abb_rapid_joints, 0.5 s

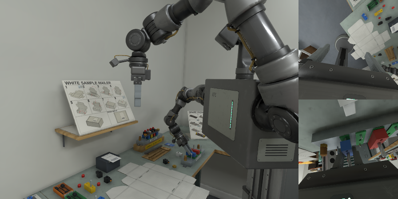R joints -14 89 -46 91 -64 24 -57, 46 -571 68, -52 43 -74, -64 -77 0, 25. L joints 155 -6 -135 96 -27 59 -159, 457 9 522, 0 0 -100, 0 -100 0, 110. Torso joints 840. Camera 467 640 605, -8 -99 -12, -100 8 3
T_ROB_R: MoveAbsJ [-14.2,88.7,-46.4,90.9,-63.7,23.7,-57.0], vmax, fine, tool0;
T_ROB_R: g_MoveTo 25.4;
T_ROB_L: MoveAbsJ [154.5,-6.3,-135.2,96.1,-26.6,58.5,-159.5], vmax, fine, tool0;
T_ROB_L: g_MoveTo 110.0;
Set_torso [839.8];

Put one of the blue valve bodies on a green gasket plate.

T_ROB_R: MoveAbsJ [-13.4,86.5,-46.0,88.5,-65.6,22.6,-58.6], vmax, fine, tool0;
T_ROB_R: g_MoveTo 19.4;
